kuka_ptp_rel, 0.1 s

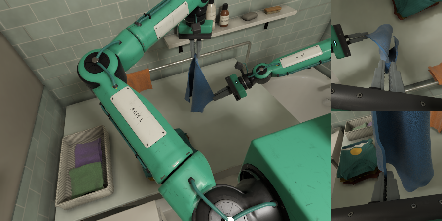R joints 94 41 -115 112 -33 8 -67, 551 4 197, 16 89 -43, 98 -17 1, 3. L joints 110 24 -89 86 108 -100 33, 602 75 409, -1 0 -100, 51 86 0, 9. Torso joints 698. Base. Camera 4 320 820, 66 -10 -74, -29 -95 -13

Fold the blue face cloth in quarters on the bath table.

R: PTP_REL {A1 4.39, A2 -0.06, A3 -3.83, A4 0.45, A5 1.46, A6 1.80, A7 0.00}
R: GRIP(2.7)
L: PTP_REL {A1 -0.17, A2 0.16, A3 -0.21, A4 0.71, A5 0.18, A6 0.36, A7 2.01}
L: GRIP(5.9)
